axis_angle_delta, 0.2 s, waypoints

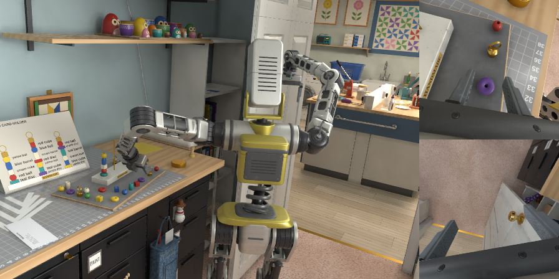R 471 -172 394, 0 0 -100, 0 100 0, 110. L 204 500 64, 63 -22 -74, -33 -94 0, 47. Base. Camera -1425 215 719, 96 -1 -29, 1 -100 7

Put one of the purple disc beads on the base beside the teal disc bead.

right position: 0.0 0.0 0.0
left position: 0.0 0.0 -0.5; rotation: -0.65 -0.48 -0.58 0.1
base: 0.0 0.0 0.0
